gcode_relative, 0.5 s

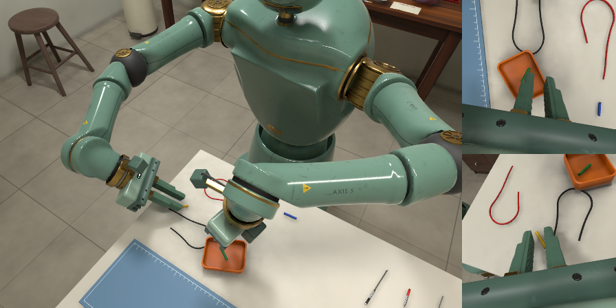R 617 39 27, -42 64 -64, 84 54 -1, 16. L 615 189 70, -2 -25 -97, -100 8 0, 16. Camera 829 374 639, -49 -42 -77, -65 76 0

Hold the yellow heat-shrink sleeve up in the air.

T1 G91 G1 X-2.5 Y3.2 Z-12.2
T2 G91 G1 X0.0 Y-0.1 Z0.0
